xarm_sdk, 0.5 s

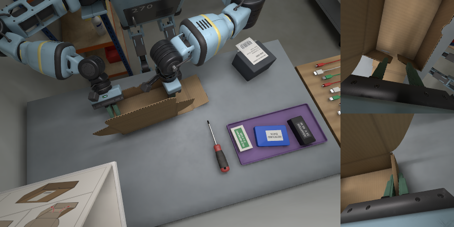R 543 -277 44, 70 4 -71, 5 -100 0, 9. L 509 -56 78, 0 -1 -100, -99 -12 0, 50. Base. Camera 807 -120 703, -32 6 -95, 30 95 -4
right.set_servo_cartesian([543.0, -276.8, 44.4, -179.6, -44.7, 2.7])
right.set_gripper_position(71)
left.set_servo_cartesian([508.7, -56.3, 77.9, 179.7, -0.7, -82.9])
left.set_gripper_position(385)
base.move(0.0, 0.0, 0.0)

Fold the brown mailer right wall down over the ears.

right.set_servo_cartesian([544.1, -278.8, 35.4, -180.1, -43.6, 2.9])
right.set_gripper_position(39)
left.set_servo_cartesian([510.0, -57.1, 70.5, 179.9, -0.5, -83.1])
left.set_gripper_position(398)
base.move(0.0, 0.1, 0.0)
